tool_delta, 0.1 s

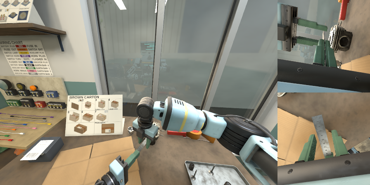R 26 415 327, -2 100 0, 81 1 -59, 35. L -11 420 275, 65 2 76, -2 100 -1, 1. Base. Head -7 23. Camera 568, 0 39 92, 100 0 0

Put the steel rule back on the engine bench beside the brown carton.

R500500500500500500497 L500500500500500500499 B500500500 E501500
